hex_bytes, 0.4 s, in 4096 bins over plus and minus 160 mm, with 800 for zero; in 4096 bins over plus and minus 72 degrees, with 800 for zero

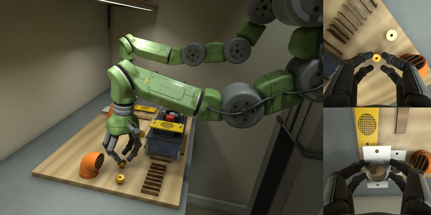R -146 383 1023, -2 100 0, -20 -1 -98, 53, tips 18 -34 146, 18 35 146, -18 35 146, -18 -34 146. L -83 409 561, 0 100 0, -83 0 -56, 17, tips 18 17 146, 18 -16 146, -18 -16 147, -18 17 147. Base. Camera 473, 4 39 92, 100 -10 0

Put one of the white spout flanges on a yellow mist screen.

ADEB495FE803805800B2A800800800800800800800800800800800800800800800800800800DCB800800800800800800800800800800800800800800800
